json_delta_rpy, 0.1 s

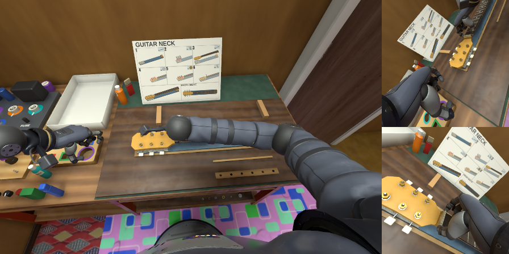R 493 -11 929, 0 1 -100, 100 -8 0, 24, tips 15 20 124, 15 73 126, 7 45 62, -10 42 56, -22 42 51. L 435 283 993, 0 1 -100, -77 63 1, 37, tips 15 -11 113, 15 -82 113, 7 -44 74, -10 -40 66, -22 -39 60. Base. Head -9 54. Camera 123 -11 1492, 58 -9 -81, -16 -99 0

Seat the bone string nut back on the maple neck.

{"right": {"grip": 0.09, "thumb": {"thumb_x": -1.3, "thumb_y": -4.7, "thumb_z": 0.1}, "index": {"index_x": -1.1, "index_y": 5.0, "index_z": 0.9}}}
